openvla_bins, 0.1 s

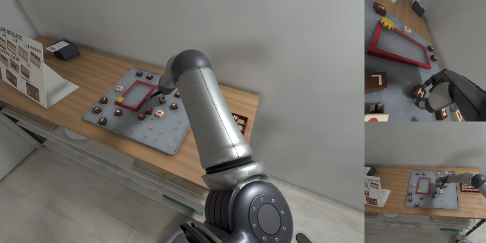R -100 -112 844, -1 59 80, -34 -76 56, 14, tips 13 21 104, 13 58 105, 6 37 60, -8 34 54. Base. Head -46 52. Camera 1426, 0 -62 -78

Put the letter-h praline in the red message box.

128 124 122 128 128 128 0 128 128 128 128 128 128 128 128 128 128 128 127 128 128 128 128 128
